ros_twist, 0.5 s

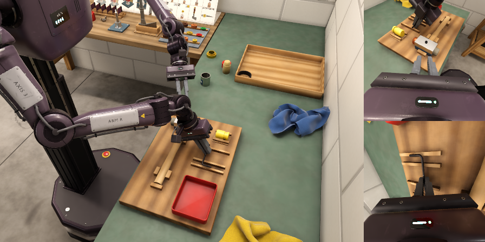R 574 -7 50, 50 0 -86, -86 0 -50, 4. L 421 172 109, 39 -73 -57, -88 -47 0, 16. Base. Camera 715 -612 825, -25 65 -71, 94 35 -1

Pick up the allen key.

right_twist: {linear: {x: -0.024, y: 0.012, z: 0.103}, angular: {x: 0.48, y: 0.11, z: -0.47}}
right_gripper: {position: 0.000}
left_twist: {linear: {x: 0.000, y: 0.000, z: 0.000}, angular: {x: 0.00, y: 0.00, z: 0.00}}
left_gripper: {position: 0.016}
cmd_vel: {linear: {x: 0.000, y: 0.000}, angular: {z: 0.000}}
